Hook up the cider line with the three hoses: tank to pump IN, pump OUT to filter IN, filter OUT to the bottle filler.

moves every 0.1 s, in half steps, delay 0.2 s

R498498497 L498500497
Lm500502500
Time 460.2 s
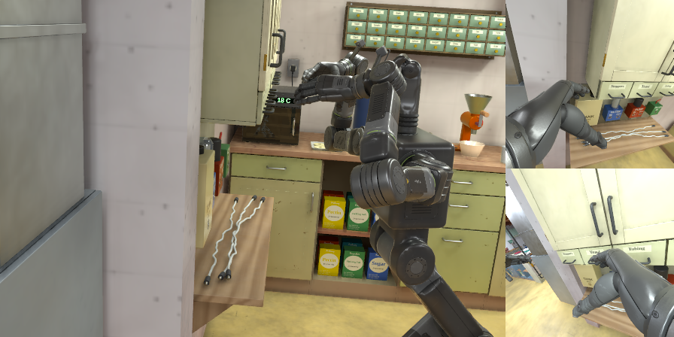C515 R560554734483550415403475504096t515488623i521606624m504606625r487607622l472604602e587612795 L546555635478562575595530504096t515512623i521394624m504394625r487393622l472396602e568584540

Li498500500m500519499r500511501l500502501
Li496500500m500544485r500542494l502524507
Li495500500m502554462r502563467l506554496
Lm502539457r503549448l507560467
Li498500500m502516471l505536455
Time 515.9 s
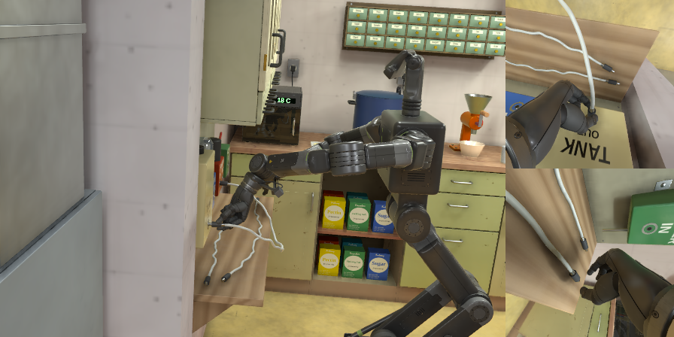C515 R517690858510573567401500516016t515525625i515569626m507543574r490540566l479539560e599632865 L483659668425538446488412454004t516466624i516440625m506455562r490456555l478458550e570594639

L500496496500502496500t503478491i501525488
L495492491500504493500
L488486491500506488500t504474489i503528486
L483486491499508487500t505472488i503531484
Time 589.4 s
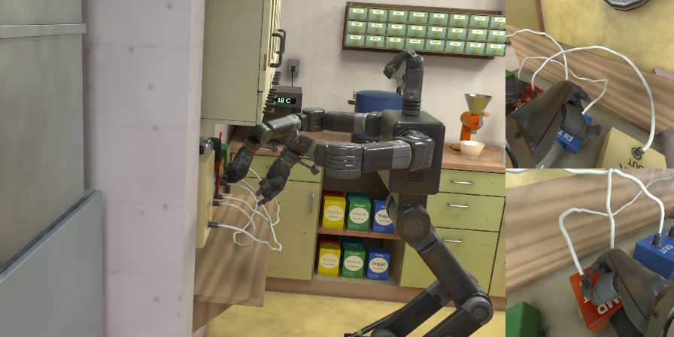C515 R485655800435554553501570429015t516527624i515570626m507545568r490541561l479540555e568603843 L513648707429556457487430430036t515488625i515419626m506457574r490460566l478461560e568596641

R598462506500500507500t499491501i500508500m500500503r500499503e540478558
R605476523t500486501i500513500m500500502r500500502l501500502
R603490538501500497500t500489500
R596500546501500495500r500501501l500500502
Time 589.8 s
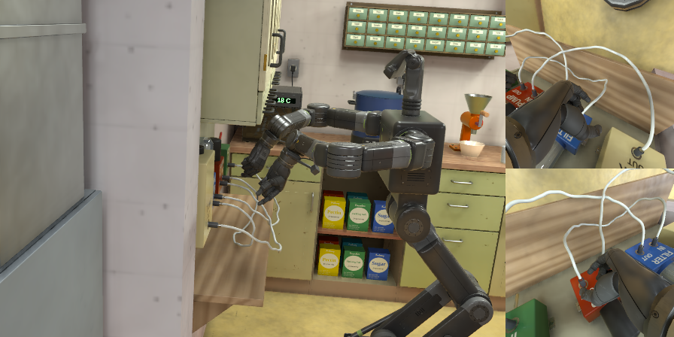C515 R501647798433552553497570428023t515521625i515574626m506544573r490539564l478539557e573599851 L513648707429556457487430430036t515488625i515419626m506457574r490460566l478461560e568596641

R572504542500502493500r500501501l500500502
R549506529500502493500
R522504515
R510502506
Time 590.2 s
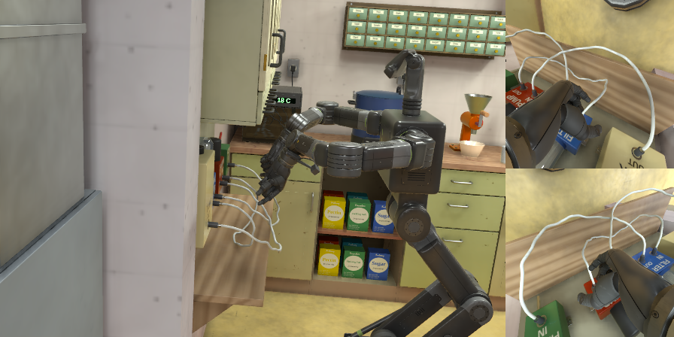C515 R518647806434553553499570429035t515512624i515582626m506543574r490540566l478539559e584598863 L513648707429555457487430430036t515488625i515419626m506457574r490460566l478461560e568596641

hold
hold
hold
hold
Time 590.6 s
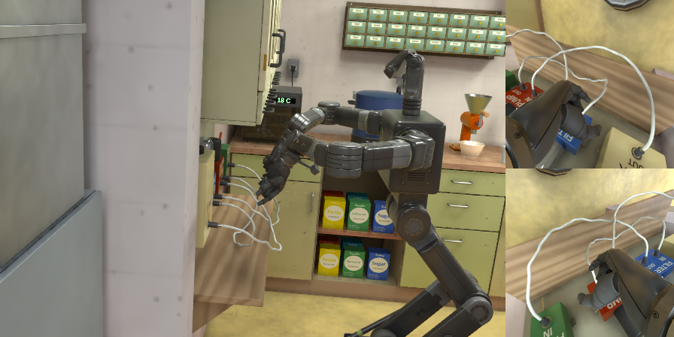C515 R520648808435554553500570429036t515512624i515582626m506543574r490540566l478539560e586598865 L513648707429556457487430430036t515488625i515419626m506457574r490460566l478461560e568596641

hold
hold
hold
hold
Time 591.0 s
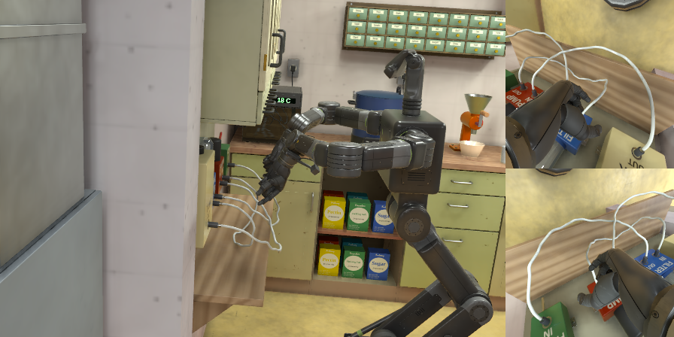C515 R520648808435554553500570429036t515512624i515582626m506543574r490540566l478539560e586598865 L513648707429556457487430430036t515488625i515419626m506457574r490460566l478461560e568596641

hold
hold
hold
hold
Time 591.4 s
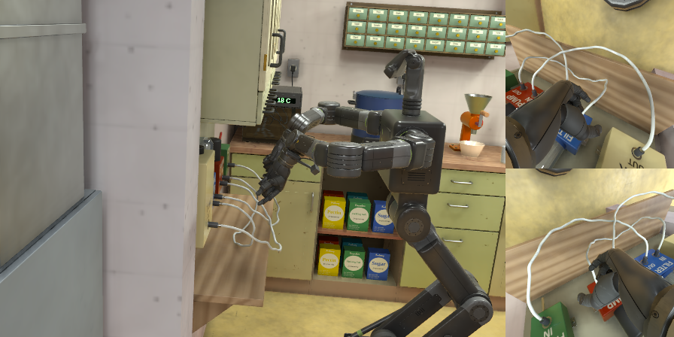C515 R520648808435554553500570429036t515512624i515582626m506543574r490540566l478539560e586598865 L513648707429556457487430430036t515488625i515419626m506457574r490460566l478461560e568596641

done
